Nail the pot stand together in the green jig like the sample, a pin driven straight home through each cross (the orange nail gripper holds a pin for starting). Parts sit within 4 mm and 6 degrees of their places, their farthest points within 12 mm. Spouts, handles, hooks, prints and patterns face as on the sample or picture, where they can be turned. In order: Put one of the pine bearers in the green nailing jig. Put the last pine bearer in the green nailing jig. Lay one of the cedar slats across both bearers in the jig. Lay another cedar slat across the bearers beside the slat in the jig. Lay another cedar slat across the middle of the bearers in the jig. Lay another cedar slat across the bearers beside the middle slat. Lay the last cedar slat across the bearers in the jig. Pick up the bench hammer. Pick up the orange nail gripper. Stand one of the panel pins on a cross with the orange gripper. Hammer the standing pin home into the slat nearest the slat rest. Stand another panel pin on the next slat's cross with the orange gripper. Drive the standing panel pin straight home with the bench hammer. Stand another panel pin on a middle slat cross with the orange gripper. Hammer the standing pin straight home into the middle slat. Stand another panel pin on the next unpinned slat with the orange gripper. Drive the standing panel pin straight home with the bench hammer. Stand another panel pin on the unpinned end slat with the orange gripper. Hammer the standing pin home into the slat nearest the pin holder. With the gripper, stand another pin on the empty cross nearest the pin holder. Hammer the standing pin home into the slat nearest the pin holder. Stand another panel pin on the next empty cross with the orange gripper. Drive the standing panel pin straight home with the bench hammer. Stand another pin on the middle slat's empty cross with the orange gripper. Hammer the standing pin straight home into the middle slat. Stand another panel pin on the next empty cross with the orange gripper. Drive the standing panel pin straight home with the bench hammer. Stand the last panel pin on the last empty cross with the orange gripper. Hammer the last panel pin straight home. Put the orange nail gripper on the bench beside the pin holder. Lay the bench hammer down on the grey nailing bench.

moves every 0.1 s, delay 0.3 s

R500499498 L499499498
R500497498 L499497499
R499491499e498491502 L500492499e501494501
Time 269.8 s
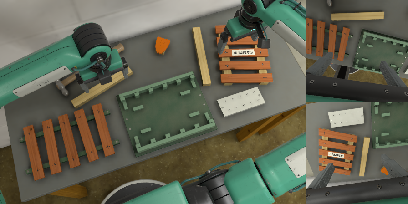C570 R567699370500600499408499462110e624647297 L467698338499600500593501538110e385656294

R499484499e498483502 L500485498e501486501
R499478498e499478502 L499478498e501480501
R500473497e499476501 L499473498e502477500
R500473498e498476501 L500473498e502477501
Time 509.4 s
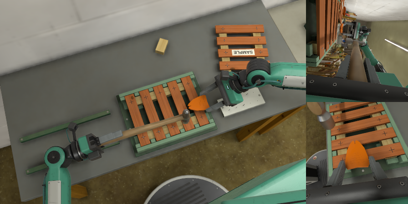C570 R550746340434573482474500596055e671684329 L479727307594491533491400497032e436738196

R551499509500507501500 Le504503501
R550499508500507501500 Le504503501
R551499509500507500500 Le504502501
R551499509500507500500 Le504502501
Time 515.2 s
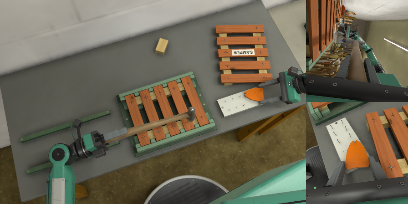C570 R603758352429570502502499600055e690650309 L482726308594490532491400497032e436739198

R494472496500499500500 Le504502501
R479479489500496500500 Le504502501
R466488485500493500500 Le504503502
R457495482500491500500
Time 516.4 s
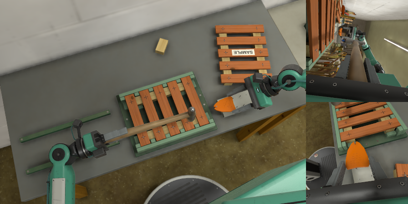C570 R568745337431571484477500597055e686664316 L482726308594490532491400497032e437739198

R483499491
R493499495500499500500
hold
hold
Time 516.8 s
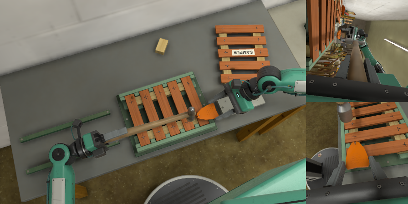C570 R553746331434571476466500594055e677678324 L482726309594490532491400497032e436739198

hold
R491500496500500501500 L501500499
R482501493500500502500 L501502499501500498500
R479501491500500502500
R482502492500500502500 L500499499
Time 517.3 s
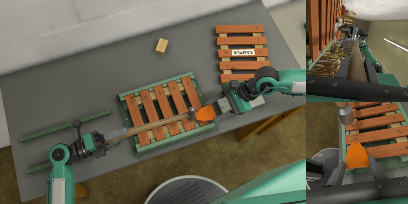C570 R553745330434571476466500594055e676680325 L482726308594490532491400497032e436739198

R488504494
R495505497
hold
R501501499
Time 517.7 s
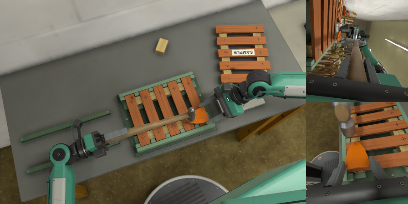C570 R545746328432569476466499594055e672686327 L482727309594491532492400497032e437739198

hold
hold
L506477502503500491500
L512457505505500485500
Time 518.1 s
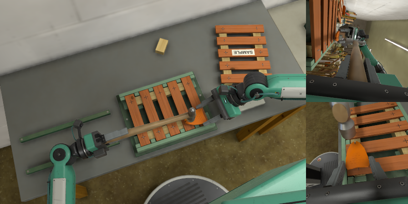C570 R544748327431568476466499594055e671688327 L482727308594491532492400497032e437739198

L516448506506500482500
L512465504504500488500
L495546497496500512500
L479608491489500531500
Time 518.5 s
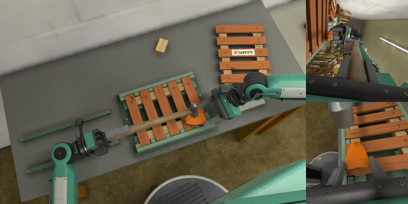C570 R544748327431569476466499594055e671688327 L484719310593482532482402494032e439741200

L492527495497500507500
R498499498500500499500 L513416503510500473500
L507471501503500493500
L485573493493501520500
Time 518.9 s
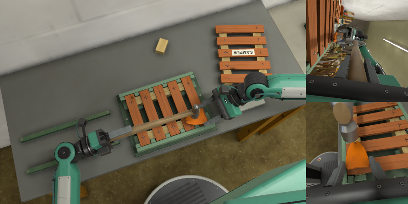C570 R544748327431569476466499594055e671688327 L484734310594498533498400500032e437740198

L487543494495500512500e482488493
R498499499 L501450499506500483500e505502505
R499499499500500500500 L504453499504500487500e505503504
L493502495500501499500e499499499
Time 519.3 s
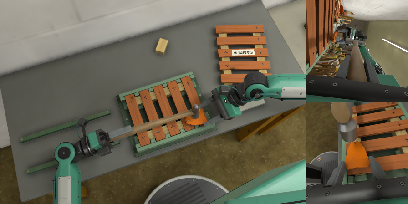C570 R544748327432569475466500594055e671688327 L484733310595497533497400500032e438740199

L489520496498500505500e495497497
Le501501500
L500498498e505504501
Le505503501
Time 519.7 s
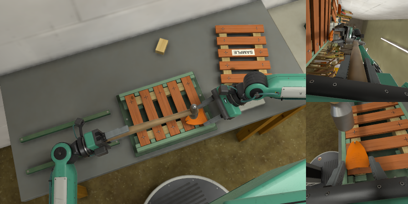C570 R544748327432569475466500594055e670688328 L483725309594489532489401497032e437739198

Le504502502
Le504502502
Le504503502
R501500499 Le505503502
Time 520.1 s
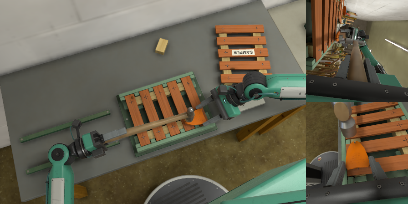C570 R543748327432569475466500594055e670688328 L481727309594492532492400498032e436739198

L501497499
hold
hold
hold
L508477502503500491500
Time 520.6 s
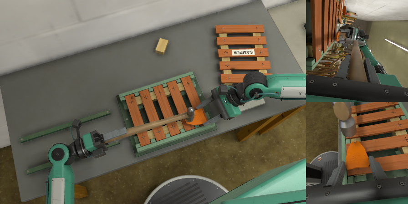C570 R544748327432569475466500594055e671687327 L481727309594492532492400498032e436739198

L517457505506500484500
L519448505507500482500
L513466503504500488500
L494545497496500512500
